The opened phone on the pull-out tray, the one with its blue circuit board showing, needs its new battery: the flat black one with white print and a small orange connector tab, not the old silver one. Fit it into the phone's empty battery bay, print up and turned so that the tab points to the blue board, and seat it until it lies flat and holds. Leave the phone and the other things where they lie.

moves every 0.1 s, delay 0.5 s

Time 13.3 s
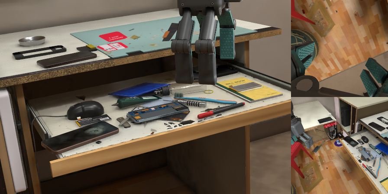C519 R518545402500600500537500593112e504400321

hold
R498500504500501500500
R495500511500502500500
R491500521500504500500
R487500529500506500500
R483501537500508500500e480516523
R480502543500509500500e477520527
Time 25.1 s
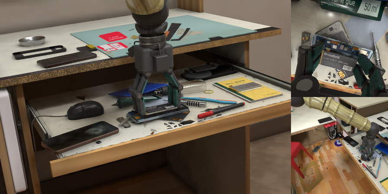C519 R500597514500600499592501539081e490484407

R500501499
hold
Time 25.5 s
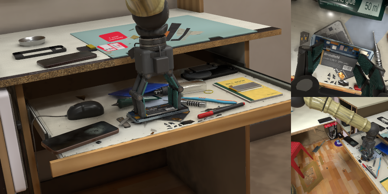C519 R500599514500600499592501539081e490485408

hold
hold
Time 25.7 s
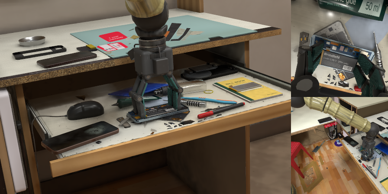C519 R500599514500600499592500539081e490486408

R500500499
hold
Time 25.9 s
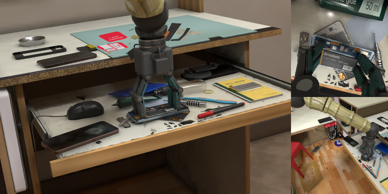C519 R500599514500600499592500539081e490485408

hold
hold
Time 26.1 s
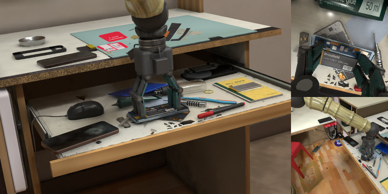C519 R500599514500600499592500539091e490486408

hold
R500493499
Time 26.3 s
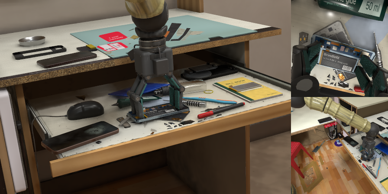C519 R500599514500600499592500539092e490486408

R500488499500500500461
R501487498
R502490498500500500460
R502495498500500500460
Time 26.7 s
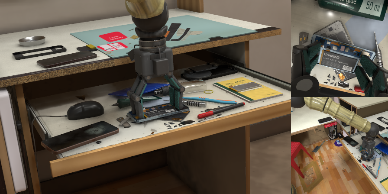C519 R500599514500600499592500539092e490486408

R502499499500500500467
R501501499
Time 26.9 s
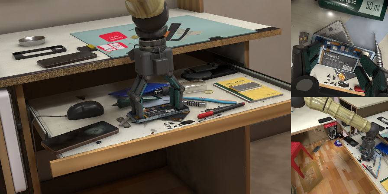C519 R500598514500600499592500539091e490484407

R500503499
R500505499
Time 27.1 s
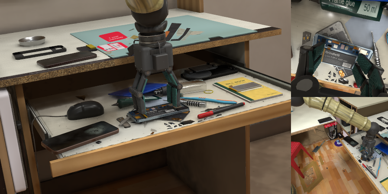C519 R500595513500600499592500539053e490482407

R500505500
R500505499
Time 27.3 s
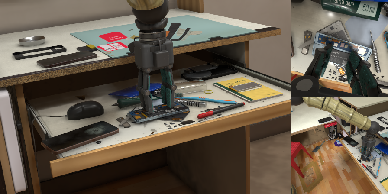C519 R500595513500600499592500539023e490482407

R500506499
R500507499
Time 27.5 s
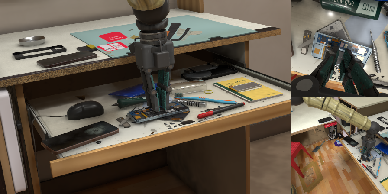C519 R500595513500600499592500539014e490482407

R500509499
R500510499
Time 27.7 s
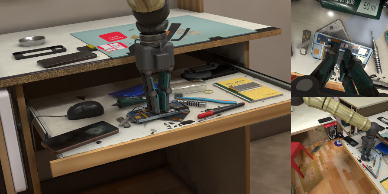C519 R500597513500600499592500539014e490483407

hold
hold
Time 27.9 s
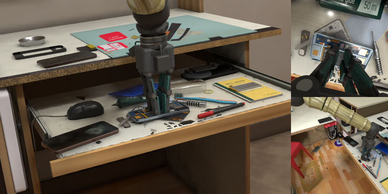C519 R500597513500600499592500539014e490484408

R500507499
R500504499e498503499
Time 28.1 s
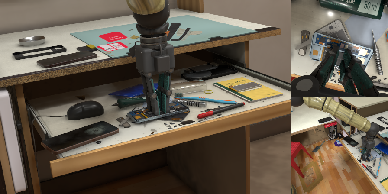C519 R500597513500600500592500539014e490484408

R501499499e498501499
R501493499e500496499
R501485498e500490496
R501477497500500500540e499486495
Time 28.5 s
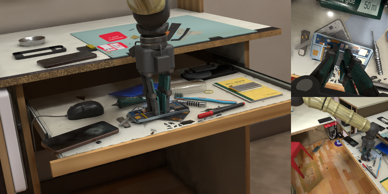C519 R500597513500600500592500539014e490483407

R501474496500500500540e499484494
R500474495500499500540e500484494
